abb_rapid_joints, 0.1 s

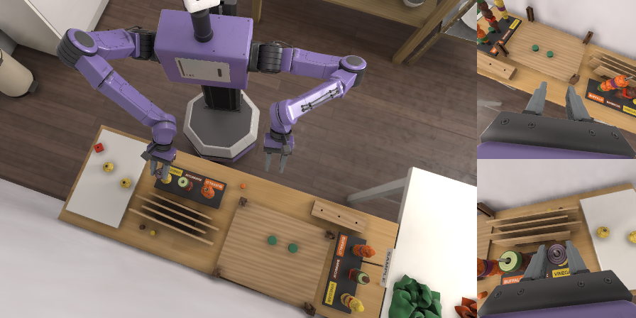R joints 146 21 43 120 -80 -66 -57, 531 -116 172, 66 -15 -74, -22 -98 0, 37. L joints 152 85 53 135 52 92 23, 472 301 250, 67 0 -74, 0 -100 0, 39. Torso joints 700. Base. Camera 701 207 1303, -23 -3 -97, -12 99 0
T_ROB_R: MoveAbsJ [146.4,21.4,43.4,120.0,-79.9,-65.8,-57.1], vmax, fine, tool0;
T_ROB_R: g_MoveTo 37.1;
T_ROB_L: MoveAbsJ [152.2,85.0,53.2,134.8,51.8,91.7,23.2], vmax, fine, tool0;
T_ROB_L: g_MoveTo 38.6;
Set_torso [700.1];
Set_base [0.0,0.0,0.0];

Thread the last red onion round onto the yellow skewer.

T_ROB_R: MoveAbsJ [139.9,18.5,40.8,120.8,-89.9,-63.8,-48.6], vmax, fine, tool0;
T_ROB_R: g_MoveTo 35.1;
T_ROB_L: MoveAbsJ [152.1,85.0,53.2,134.7,51.8,91.6,23.3], vmax, fine, tool0;
